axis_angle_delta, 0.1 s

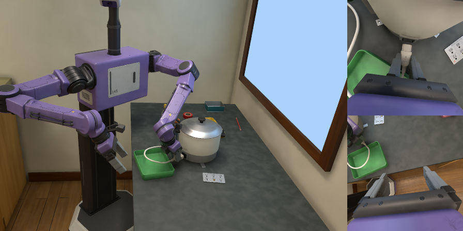R 476 -295 176, 38 42 -82, 74 -68 0, 94. L 472 36 47, 4 45 -89, 100 -9 0, 25. Base. Camera 1248 -929 877, -58 69 -44, 74 67 8

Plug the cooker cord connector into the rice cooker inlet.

left position: 0.1 1.0 -0.2; rotation: 0.97 -0.24 0.00 1.1; gripper: 0.0
base: 0.0 0.0 0.0
